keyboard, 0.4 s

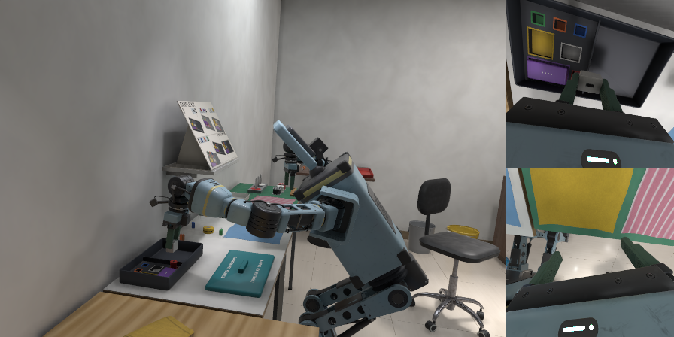R 219 428 2084, 0 100 -1, -14 1 99, 110. L -254 496 1314, -14 99 3, 21 0 98, 39. Base. Camera 1352, 1 16 99, 100 -6 0

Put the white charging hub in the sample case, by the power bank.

L> a36 f2 s36 x9
